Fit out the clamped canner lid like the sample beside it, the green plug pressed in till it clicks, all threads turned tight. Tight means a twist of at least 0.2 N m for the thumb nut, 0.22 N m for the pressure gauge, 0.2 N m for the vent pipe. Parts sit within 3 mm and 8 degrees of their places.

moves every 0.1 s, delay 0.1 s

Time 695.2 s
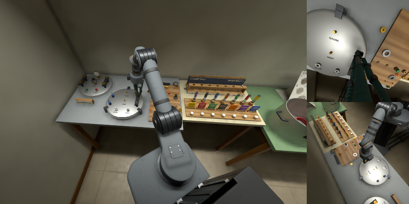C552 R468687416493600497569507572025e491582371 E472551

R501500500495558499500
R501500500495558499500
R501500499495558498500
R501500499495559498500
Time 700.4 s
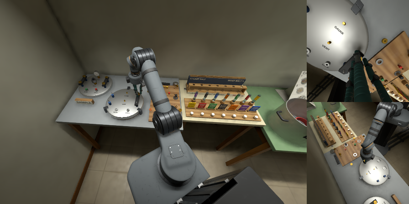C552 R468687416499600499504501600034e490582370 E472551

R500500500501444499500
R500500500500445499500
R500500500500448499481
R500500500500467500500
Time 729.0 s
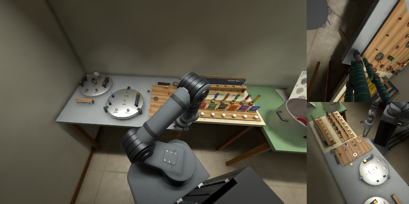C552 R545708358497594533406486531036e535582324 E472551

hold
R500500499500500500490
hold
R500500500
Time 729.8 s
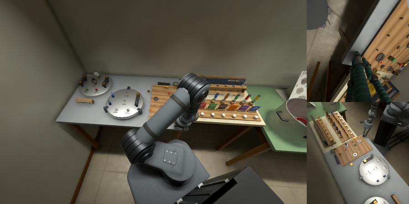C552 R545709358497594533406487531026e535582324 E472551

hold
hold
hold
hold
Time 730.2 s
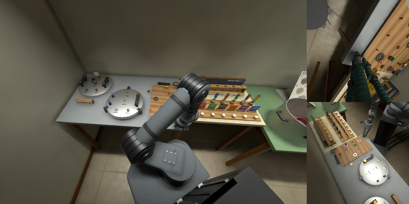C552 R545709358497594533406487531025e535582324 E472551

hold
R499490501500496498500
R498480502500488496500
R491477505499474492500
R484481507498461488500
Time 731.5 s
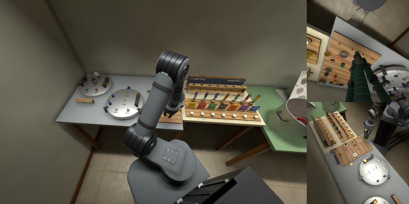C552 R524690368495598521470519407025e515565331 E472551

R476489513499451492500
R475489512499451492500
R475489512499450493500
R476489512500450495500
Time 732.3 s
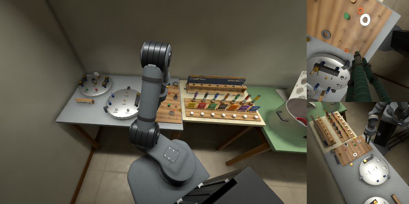C552 R502681378492599508596510474025e500560338 E472551

R475491512501451498500
R475490512501450498500
R475491512501449499500
R475492512501450500500
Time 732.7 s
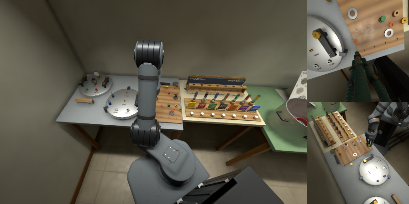C552 R491677384491600503589506546025e496560341 E472551

R475492512501450501500
R474492513501449501500
R474492513501449502500
R474493513502450503500
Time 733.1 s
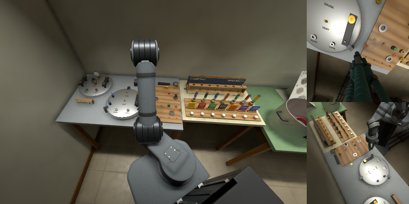C552 R480673389490599497533507594025e492561347 E472551

R474495513502450504500
R474496513502450505500
R476499512502451505500e491512514
R480503510502454505500
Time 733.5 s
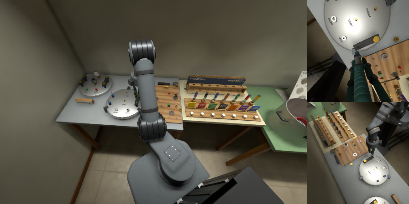C552 R469672394489599491461504592025e488566353 E472551

R488509505502470504500
R496513502501486503500
R501510500501495502500
R501505500
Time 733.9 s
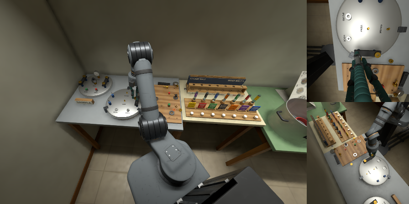C552 R466676396488599489436501577025e487569357 E472551

hold
hold
hold
hold
hold
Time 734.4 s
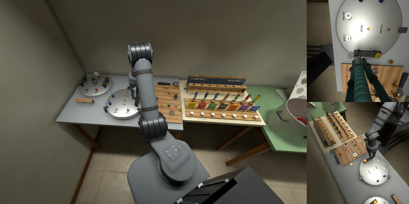C552 R466676396487599489435500576025e487569357 E472551

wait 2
R500507499502500500500
R500513499503500500500
R500515499503500500500
R499512499
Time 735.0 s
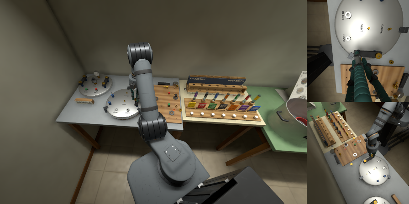C552 R467679395487599491435498576025e487569357 E472551

hold
R500502500
hold
hold
R500502500
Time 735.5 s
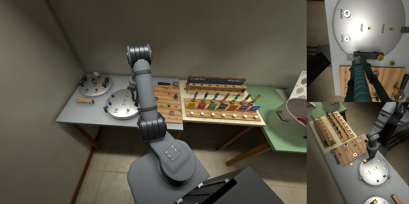C552 R466682395487599493435497576025e486570357 E472551

R500506500
R500509500
R500509500
R500506500
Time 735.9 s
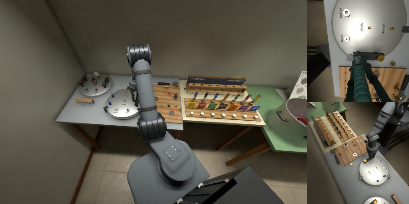C552 R466685395487599493435497576025e486572359 E472551

hold
hold
R500502500497524499500
R500501500494548497500
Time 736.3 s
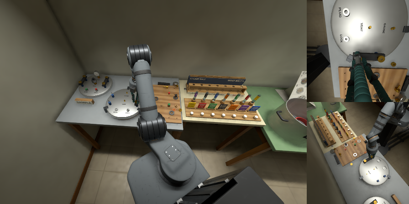C552 R466686396487599493435497576025e485572359 E472551

R500501500492558496500
R500501499491559496500
R500501499491558496500
R500501499491558496500
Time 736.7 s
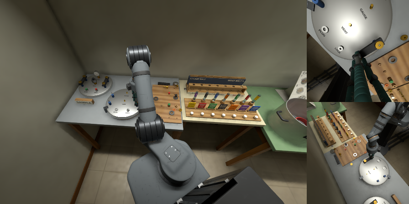C552 R466686396487599494507507599025e485572358 E472551

R500501500492559496500
R500500500492559497500
R500500500492559497500
R500500500491558496500e497506497
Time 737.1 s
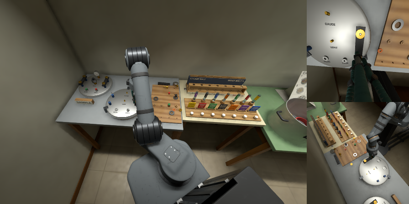C552 R467686395487599494586514548025e484574357 E472551

R500500499491559496500
R499500499492559496500
R499500499492558496500
R499500499492558496500
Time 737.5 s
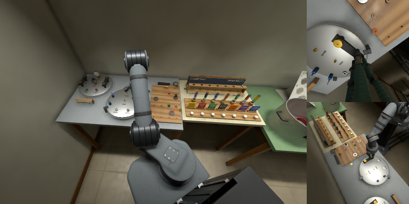C552 R467686396487599493596510474025e483575355 E472551

R499501499492559496500
R499500500492559496500
R499500500492559497500
R499500500492558497500
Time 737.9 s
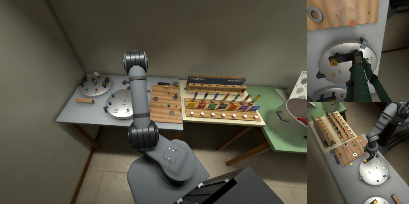C552 R466686395487599493532498405025e482577354 E472551

R499500500492558496500
R499500500491559496500
R499501500491559496500
R499501500492559496500
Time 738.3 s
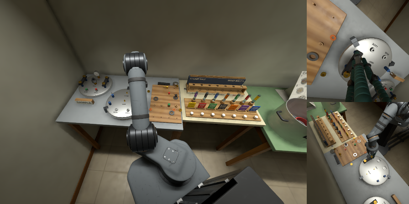C552 R466686395487599493458488410025e482577354 E472551

R499501500492558496500
R500501500492554496500
R500501501494535498500e500505499
hold
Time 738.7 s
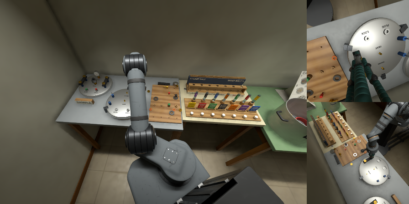C552 R466686395488599493403486480025e481579352 E472551

R500501501499502500500
hold
hold
R500501501500500500510
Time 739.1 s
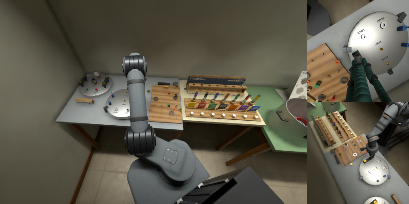C552 R466686395487599493402486485025e481579353 E472551

R500501501500500500508
hold
hold
R500500499501496501500
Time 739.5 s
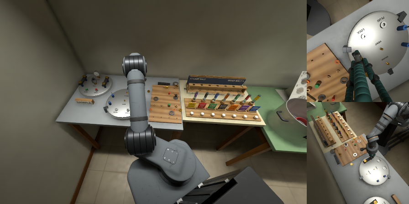C552 R466686395488599493402487485033e481580352 E472551

R500500499503477501500
R500500500506456502500
R500500501507445502500
R500500500507443502500
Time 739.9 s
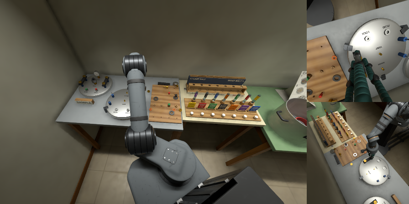C552 R466686395488599493418487444033e481578353 E472551

R500500500507443502500
R500500500507443503500
R500500500506443502500
R500500500506444502500
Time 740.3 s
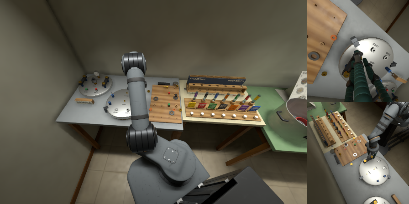C552 R466686395490599495488494401033e480576353 E472551

R499500500505444502500
R500500499505443501500
R500500500505444501500
R500500500505444501500e498499499
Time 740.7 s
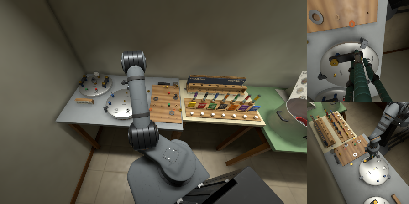C552 R466686395493600496566501425033e480575354 E472551

R500500500504443501500
R499501499504443501500
R500501500504443501500
R500500501503443501500
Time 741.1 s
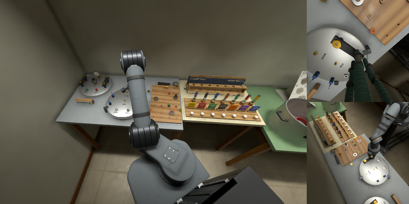C552 R466686395494600497599505488033e480574354 E472551

R500499500503443500500
R500500500503443500500
R500500500503443500500
R500500500502443500500
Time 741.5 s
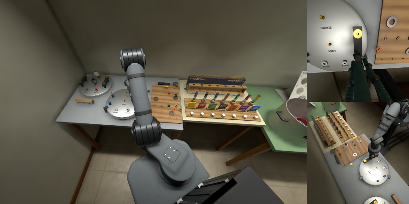C552 R466686395497600498567504574033e480572355 E472551

R500500500502443500500
R500501499502443500500
R500501500501444499500
R500500500501444499500
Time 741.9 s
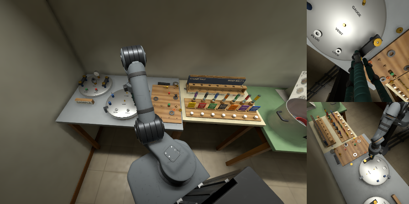C552 R466687395498600499489501599033e480571356 E472551

R500500500501443499500
R500500500501446499482
R500500500500467500500
R500500500500488500500
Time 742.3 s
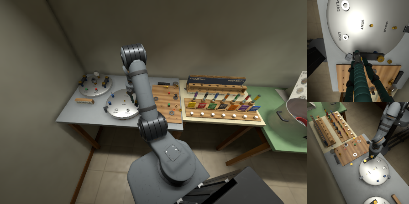C552 R466687395500600500426500567033e480570357 E472551

hold
R500500500
hold
hold
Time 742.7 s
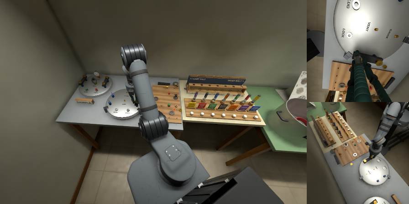C552 R466687395500600500419500559025e481570357 E472551

hold
R500500500500504500500
R500500500500524500500e496502497
R500500500500546500500
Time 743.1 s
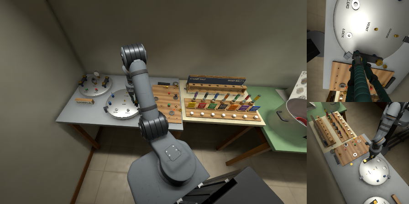C552 R466687395500600500423500564024e480571356 E472551

R500500500500557500500
R500500500500559500500
R500500500500558500500
R500500500500558500500
